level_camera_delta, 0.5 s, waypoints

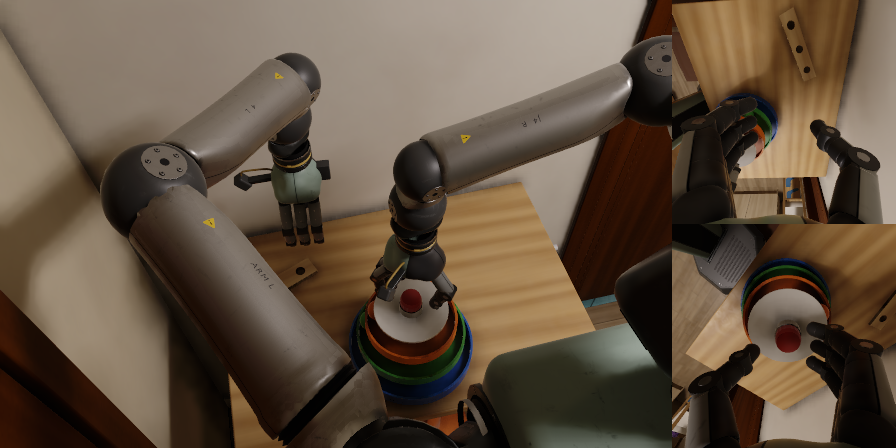R 52 888 526, -1 100 0, -87 -1 50, 59, tips 0 -38 144, 23 34 146, 0 39 147, -23 34 146. L -125 836 648, 0 100 -1, -6 1 100, 62, tips 0 40 145, 23 -39 147, 0 -39 147, -23 -38 147. Base. Camera 1101, -7 80 60, 100 8 0

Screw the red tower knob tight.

R555433451500500500513t500492500i500508501m500505500r500508501 L501500500500500500500t500501500i500501500m500500500r500500500 B500500500
